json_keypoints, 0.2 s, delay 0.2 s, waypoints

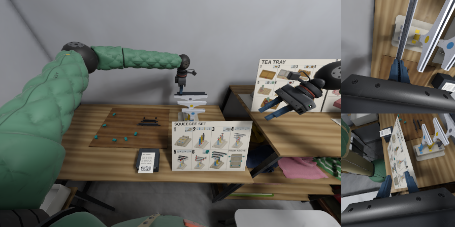R 532 -350 376, -5 62 -79, 100 9 0, 36. L 865 7 249, 0 -1 -100, -100 -9 0, 3. Base. Camera 145 4 699, 73 8 -68, 11 -99 0
{"right": {"points": [538.0, -423.5, 470.1, 503.9, -352.0, 375.7, 559.4, -347.3, 375.7]}, "left": {"points": [864.9, 7.8, 368.8, 853.3, 6.1, 248.8, 875.9, 8.2, 248.7]}, "base": [0.0, 0.0, 0.000]}

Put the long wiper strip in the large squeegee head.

{"right": {"points": [539.1, -422.3, 470.8, 503.9, -352.0, 375.9, 559.3, -346.6, 375.7]}, "left": {"points": [865.1, 7.9, 358.8, 854.8, 6.2, 238.8, 874.7, 8.1, 238.7]}, "base": [0.0, 0.0, -0.001]}
